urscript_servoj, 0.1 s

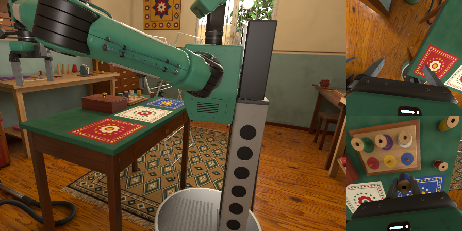R joints 99 73 -98 93 -87 90 -151, 561 -508 901, 0 0 -100, -17 -99 0, 32. L joints 116 50 -103 89 -74 98 -142, 619 352 1040, 0 0 -100, 0 -100 0, 110. Torso joints 519. Base. Camera 26 936 1148, 19 -94 -29, -98 -21 4
servoj([1.7265, 1.2787, -1.7050, 1.6232, -1.5108, 1.5784, -2.6329]) # right
rq_move(181) # right
servoj([2.0322, 0.8781, -1.7953, 1.5501, -1.2929, 1.7174, -2.4832]) # left
rq_move(0) # left
set_torso([0.519])
set_base([0.000, 0.000, 0.0000])

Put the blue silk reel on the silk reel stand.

servoj([1.6945, 1.2299, -1.7043, 1.5016, -1.5198, 1.5495, -2.7064]) # right
rq_move(195) # right
set_base([0.000, 0.000, 0.0003])
